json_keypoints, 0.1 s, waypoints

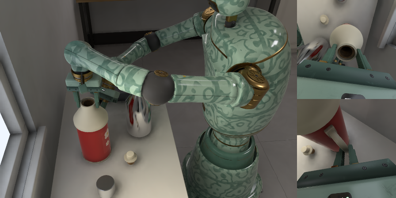R 620 58 838, 38 58 -72, 84 -54 0, 13. L 625 161 991, 0 1 -100, 100 -8 0, 56. Base. Camera 441 942 1688, -3 -75 -66, -100 4 0
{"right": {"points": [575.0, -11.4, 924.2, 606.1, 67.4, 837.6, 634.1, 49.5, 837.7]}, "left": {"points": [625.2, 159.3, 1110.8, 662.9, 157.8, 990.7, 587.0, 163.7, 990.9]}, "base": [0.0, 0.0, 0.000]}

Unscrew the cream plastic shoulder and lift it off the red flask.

{"right": {"points": [574.3, -10.3, 924.4, 611.3, 64.5, 837.5, 628.1, 53.6, 837.6]}, "left": {"points": [624.9, 159.6, 1111.0, 642.7, 159.7, 990.9, 606.6, 162.5, 991.0]}, "base": [0.0, 0.2, 0.000]}
